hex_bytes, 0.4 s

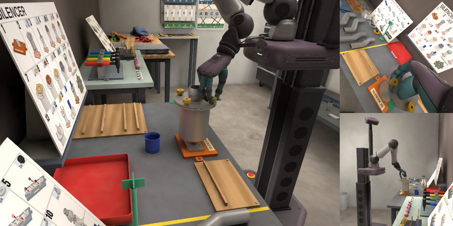R 140 272 704, 1 100 0, -81 1 -59, 16, tips 17 30 124, 25 62 125, 7 61 125, -10 43 56, -22 42 51. Base. Camera 469, 1 42 91, 100 -2 0

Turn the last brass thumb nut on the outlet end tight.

8037FD7FD801800931FC68008008007FB7E97E9800800800800800800800800800800800800
